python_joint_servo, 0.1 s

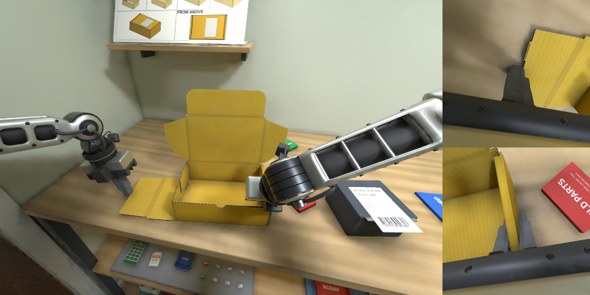R joints 113 28 -128 124 -126 64 -69, 449 -113 827, 57 -3 -82, -7 -100 0, 9. L joints 101 54 -114 91 -73 70 -151, 474 266 814, -1 -19 -98, -5 -98 19, 0. Torso joints 305. Base. Head 0 34. Camera 126 1 1197, 83 0 -56, 0 -100 0
right.servo_j([1.965, 0.495, -2.227, 2.161, -2.192, 1.125, -1.199])
right.gripper.move(0.009)
left.servo_j([1.771, 0.935, -1.989, 1.594, -1.280, 1.218, -2.629])
left.gripper.move(0.000)
torso.move(0.305)
base.move(0.000, 0.000, 0.000)
head.move(-0.001, 0.594)

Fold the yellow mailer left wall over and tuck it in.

right.servo_j([1.939, 0.490, -2.248, 2.158, -2.234, 1.126, -1.176])
right.gripper.move(0.008)
left.servo_j([1.750, 0.962, -1.986, 1.564, -1.156, 1.168, -2.703])
torso.move(0.303)
